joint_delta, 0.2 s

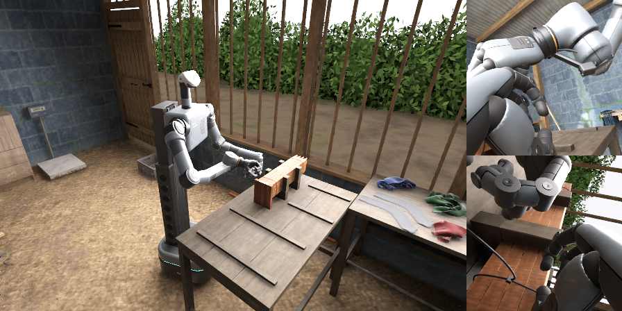R joints 34 39 -76 112 -28 -61 20, 539 -3 959, 80 -34 -50, 42 91 5, 10, tips 17 28 108, 25 64 109, 6 44 75, -13 40 66. L joints 6 17 -9 83 117 -85 -71, 423 37 892, -29 -86 -43, -29 51 -81, 6, tips 17 -30 108, 25 -62 109, 6 -44 75, -13 -40 66. Torso joints 728. Base. Camera 873 -1435 1815, -30 85 -44, 94 34 0

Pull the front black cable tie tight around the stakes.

R520533518574551461464499t500501500i500500500m500499500r500500499 L446528515580517497527499t500500500i500500500m500500500r500500500 B500500500
